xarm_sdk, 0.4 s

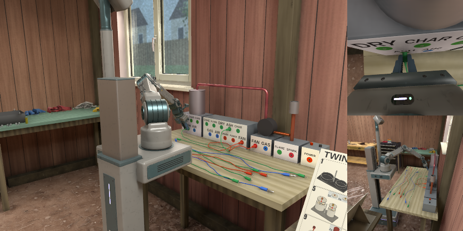R 692 359 47, 51 -6 -86, -11 -99 0, 12. Base. Camera -763 -893 522, 71 67 -19, 69 -73 -2
arm.set_servo_cartesian([692.1, 359.4, 47.1, 179.8, -31.1, -6.5])
arm.set_gripper_position(93)
base.move(0.0, 0.0, 0.0)

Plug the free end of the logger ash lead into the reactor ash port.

arm.set_servo_cartesian([691.1, 359.4, 46.9, 179.8, -31.1, -6.4])
arm.set_gripper_position(209)
base.move(-0.5, 0.0, 0.1)
